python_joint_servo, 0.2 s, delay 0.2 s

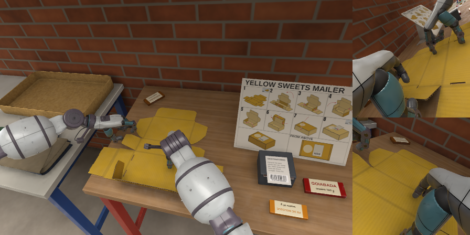R joints 65 31 -49 96 34 -66 45, 790 -70 22, -2 20 -98, 99 11 0, 58, tips 19 4 153, 21 111 155, 9 54 91. L joints 83 46 -74 80 111 -30 -49, 840 162 44, 20 -29 -94, -52 78 -35, 25, tips 25 -27 131, 25 -91 135, 9 -55 93. Torso joints 470. Base. Camera 239 -357 835, 66 28 -69, 28 -95 -12
right.servo_j([1.130, 0.547, -0.852, 1.673, 0.597, -1.157, 0.777])
right.gripper.move(0.058)
right.move_thumb(0.019, 0.004, 0.153)
right.move_index(0.021, 0.111, 0.155)
right.move_middle(0.009, 0.054, 0.091)
left.servo_j([1.455, 0.807, -1.297, 1.399, 1.937, -0.532, -0.863])
left.gripper.move(0.025)
left.move_thumb(0.025, -0.027, 0.131)
left.move_index(0.025, -0.091, 0.135)
left.move_middle(0.009, -0.055, 0.093)
torso.move(0.470)
base.move(0.000, 0.000, 0.000)

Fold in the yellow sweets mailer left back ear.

right.servo_j([1.106, 0.544, -0.857, 1.658, 0.574, -1.117, 0.781])
right.gripper.move(0.059)
right.move_thumb(0.021, 0.004, 0.154)
right.move_index(0.021, 0.112, 0.155)
right.move_middle(0.009, 0.054, 0.090)
left.servo_j([1.491, 0.794, -1.324, 1.424, 1.887, -0.515, -0.772])
left.gripper.move(0.024)
left.move_thumb(0.029, -0.029, 0.133)
torso.move(0.469)
